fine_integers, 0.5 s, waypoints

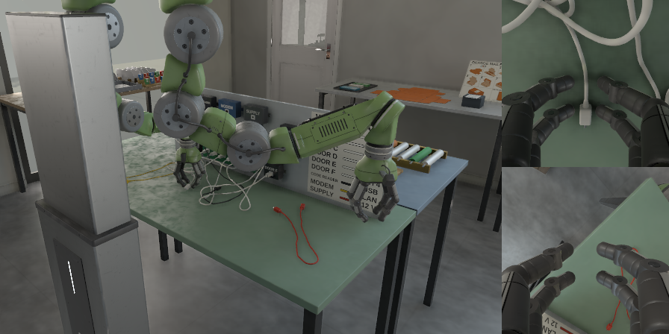R 353 -504 185, 0 0 -100, -72 70 0, 24, tips 19 -20 147, 18 20 147, -18 20 147, -18 -20 147. L 434 265 15, 1 0 -100, 40 -92 1, 24, tips 19 20 147, 18 -20 146, -18 -20 146, -18 20 146. Base. Camera -513 -865 665, 70 61 -37, 65 -76 0
35270,-50379,18549,-12209,28901,-15,2395,1883,-1980,14670,1842,2014,14680,-1842,2025,14656,-1842,-2028,14662,43353,26504,1470,30709,6430,88,2374,1862,1993,14673,1842,-1981,14643,-1842,-1993,14631,-1842,2034,14646,0,0,0

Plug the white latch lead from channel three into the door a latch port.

35285,-50365,18544,-12193,28881,32,2413,1885,-1911,14643,1842,2074,14684,-1842,2057,14642,-1842,-2145,14677,43308,26471,1311,30781,6282,-52,1296,1862,1349,14672,1842,-1483,14644,-1842,-1596,14628,-1842,1530,14643,2,-17,-2
